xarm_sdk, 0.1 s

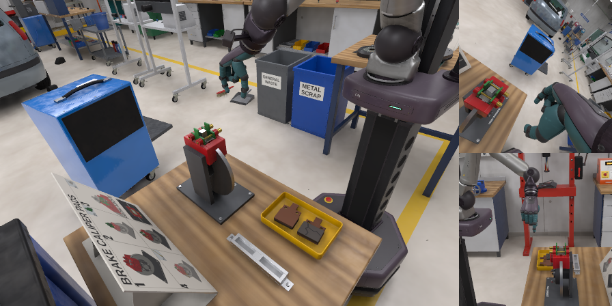R 516 -201 1148, 0 1 -100, 15 -99 0, 32, tips 15 14 124, 15 79 125, 6 43 75, -10 40 66, -21 39 59. Base. Camera 905 360 1450, -42 -68 -61, -81 58 -10
arm.set_servo_cartesian([516.1, -200.6, 1148.2, -179.7, -0.2, 8.4])
arm.set_gripper_position(286)
arm.move_thumb(15.3, 13.9, 124.1)
arm.move_index(15.3, 79.0, 125.4)
arm.move_middle(5.9, 43.5, 74.5)
arm.move_ring(-10.1, 39.8, 65.8)
arm.move_little(-21.4, 39.3, 59.2)
base.move(0.0, 0.0, 0.0)

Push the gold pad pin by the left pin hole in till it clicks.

finish()
